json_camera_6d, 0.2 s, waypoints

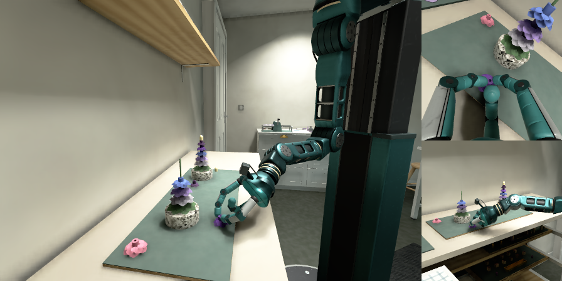R 30 198 505, -78 63 -2, -9 -9 99, 17, tips 0 -17 142, 9 5 152, 19 -11 99. Camera 1149, -1 -98 -18
{"arm": {"position": [0.030, 0.198, 0.505], "rotation": [-0.620, -0.774, -0.128, -0.095, -0.088, 0.992], "gripper": 0.017, "thumb": [0.000, -0.017, 0.142], "index": [0.009, 0.005, 0.152], "middle": [0.019, -0.011, 0.099]}}

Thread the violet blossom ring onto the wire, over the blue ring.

{"arm": {"position": [0.030, 0.193, 0.504], "rotation": [-0.619, -0.775, -0.128, -0.095, -0.088, 0.992], "gripper": 0.002, "thumb": [0.000, -0.015, 0.141], "index": [0.006, 0.004, 0.150], "middle": [0.019, -0.011, 0.100]}}
